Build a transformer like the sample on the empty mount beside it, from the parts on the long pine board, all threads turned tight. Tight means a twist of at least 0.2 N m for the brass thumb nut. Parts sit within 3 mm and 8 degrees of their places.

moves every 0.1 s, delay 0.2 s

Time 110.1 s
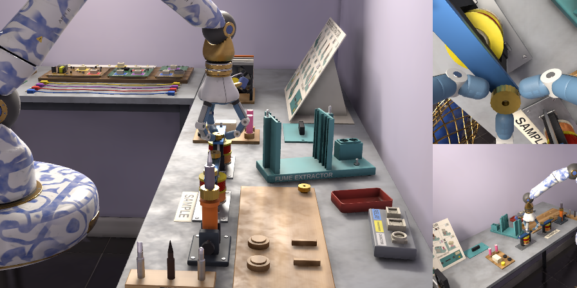C518 R496603589500600500556500417032t500476631i521511632m480511632e442500543

R499500500500441501500t500500501i501501501
R500500500500442501500
R500500500501441501500
R500499499501442501500m499500500
R500500499501441500500
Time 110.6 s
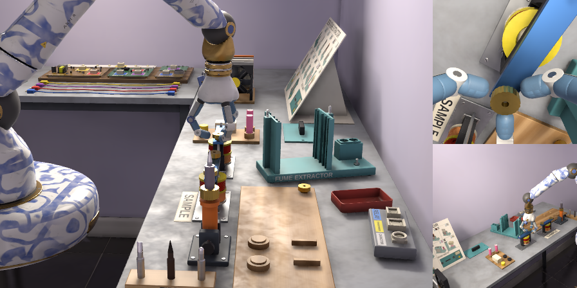C518 R496603589500600500599500513033t500475633i522512633m479512633e446502537

R500500500500441500500
R500500500500442500500
R500500500500442501500
R500500500500442501500
R501499500501442501500
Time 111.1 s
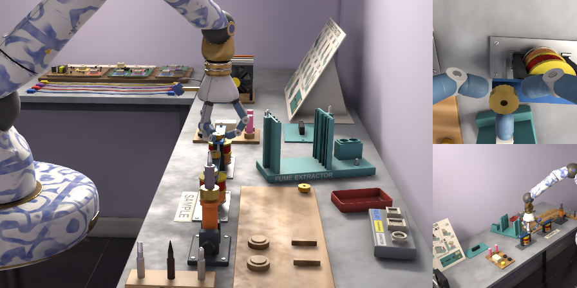C518 R496603589500600500531500595034t500475633i522512633m478512633e451504531

R500500500501443501500e512510485
R500500500501442500500
R500500500500441500500
R500500500500442500500
R500500500500442500500
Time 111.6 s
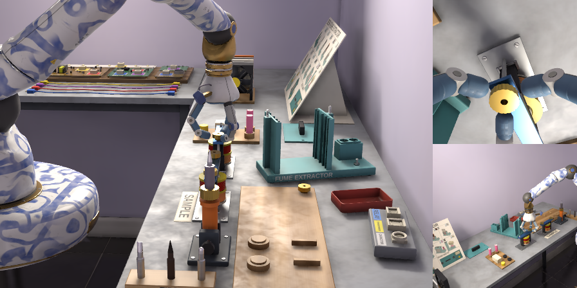C518 R496603589500600500429500570034t500475633i522512633m478512633e457509524

R500500499501442500500
R499500500501442501500t500503500i497499500m503499500e512515487
R499500500500442501500t500505500i495498500m505498500
R500500500500446500500t500505500i495497500
R500499500500467500500t500504500i496497500m505497500
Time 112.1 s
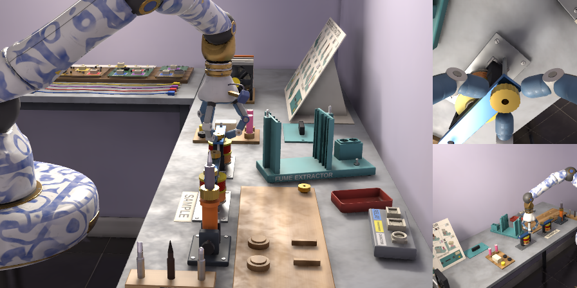C518 R496603589500600500406500466032t500477633i521512633m479512633e463517518

R500499500500488500500t500503500i500499500m505497500
Rt500499499i499499499m501499499
R500500500t500502497i495497496m504497496
R500500500500505500500t500504496i490494494m507496494
R500500500500525500500i491495495
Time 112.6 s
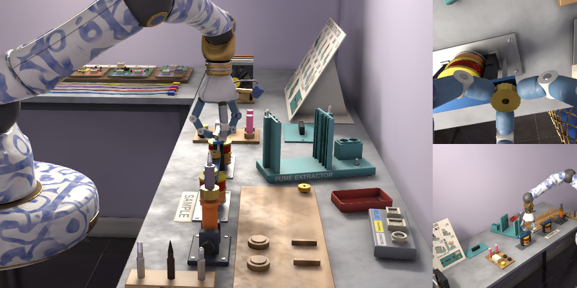C518 R496603589500600500427500431024t500480633i518511633m484510633e464518516

R500500500500547499500
R500499500500556499500t500505498i491495495m508495495e491488508
R500499500500559500500m509495495
R500499500500558500500t500506497i490494494m510494494
R500499500499558500500
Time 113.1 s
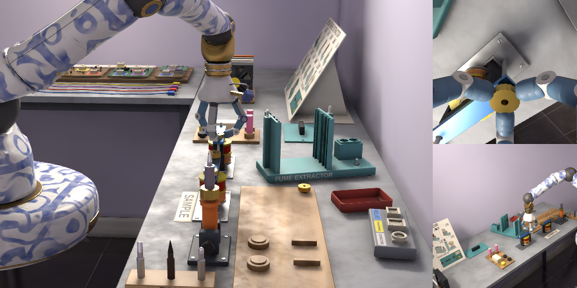C518 R496603589500600500400500495022t500481631i516509632m484509632e461513520

R500500500500558500500
R500500500500558499500m509495494
R500499499499558500500
R500499499499558500500e492492510
R499500500500559500500
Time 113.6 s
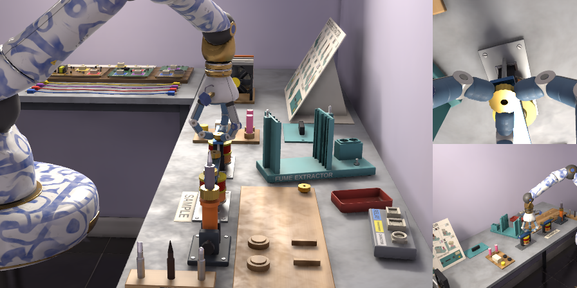C518 R496603589500600500452500588021t500481632i516509632m485509632e454507527

R499500500500558500500
R499499500499559500500
R499500500499558499500
R499500500500558499500
R499500500500558500500
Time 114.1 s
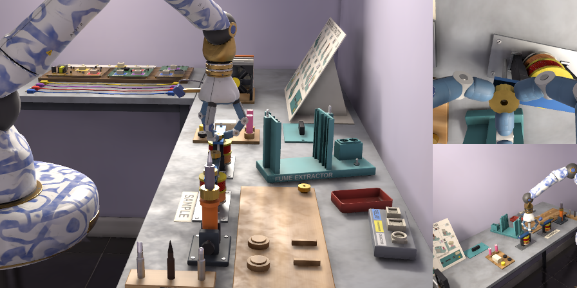C518 R497603589500600500558500582021t500481632i516509632m484509632e449503534

R499500500500558500500
R499500500499558500500
R499500500499559500500
R499500500499558499500e492498509
R499500500499558499500
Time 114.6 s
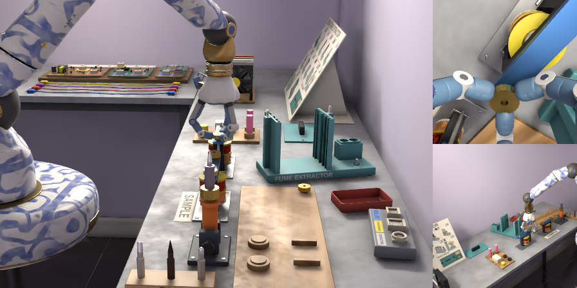C518 R497603589500600500599500484021t500481632i516509632m484509632e444501540

R499500501500558500500
R499500501500558500500
R499500501499559499500
R499500501499558499500
R500500501499558500500t500504498i492496496m507495496
